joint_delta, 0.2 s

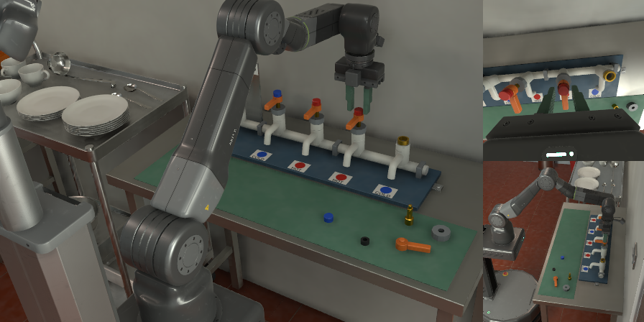R joints 0 55 44 0 81 1, 733 -60 164, -1 0 -100, -1 -100 0, 32. Torso joints 452. Base. Camera -482 -611 894, 66 51 -55, 56 -82 -9

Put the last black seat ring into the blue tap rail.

R505474516500510495500 B500500500
